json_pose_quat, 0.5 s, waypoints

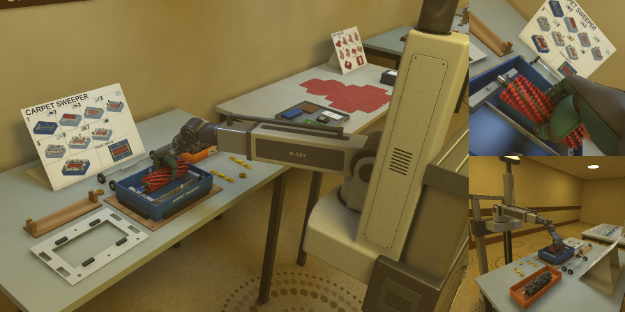R 705 145 84, 0 -2 -100, 100 5 0, 51, tips 15 14 122, 20 80 123, 4 80 123, -12 80 119, -27 77 107. Base. Camera -285 1101 912, 52 -71 -48, -78 -62 8
{"arm": {"position": [0.705, 0.145, 0.084], "rotation": [0.006, 0.690, 0.724, -0.005], "gripper": 0.051, "thumb": [0.015, 0.014, 0.122], "index": [0.020, 0.080, 0.123], "middle": [0.004, 0.080, 0.123], "ring": [-0.012, 0.080, 0.119], "little": [-0.027, 0.077, 0.107]}, "base": [0.000, 0.000, 0.000]}

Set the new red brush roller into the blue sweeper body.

{"arm": {"position": [0.705, 0.148, 0.077], "rotation": [0.007, 0.699, 0.716, -0.005], "gripper": 0.036, "thumb": [0.014, 0.036, 0.117], "index": [0.021, 0.070, 0.122], "middle": [0.004, 0.071, 0.121], "ring": [-0.012, 0.077, 0.119]}}
